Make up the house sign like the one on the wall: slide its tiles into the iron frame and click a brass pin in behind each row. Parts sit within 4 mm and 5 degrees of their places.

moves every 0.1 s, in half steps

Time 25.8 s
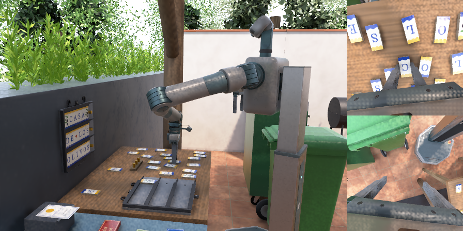C511 R620588763500600500444500417128e703516782 L502643640500600500485500401037e483541565

L499464494
L488448470e500462463
L476446443e508454436
L460460410e522456406
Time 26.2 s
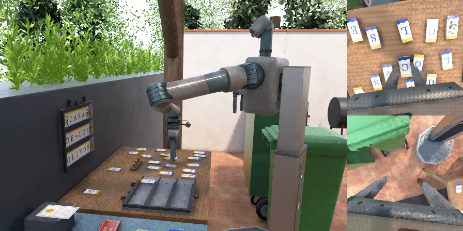C511 R620588763500600500444500417128e703516782 L499635634500600500485500401037e484536559

L452480392e533466393
L445494382e542472388
L443500379e546470393
L443500379e550472400
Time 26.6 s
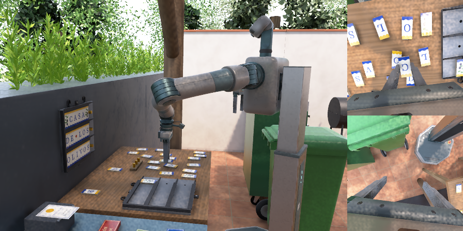C511 R620588762500600500444500417128e703516782 L489634614500600500485500401037e491530539

L445500379e552474408
L445500379e552476417
L446502381
L449508391
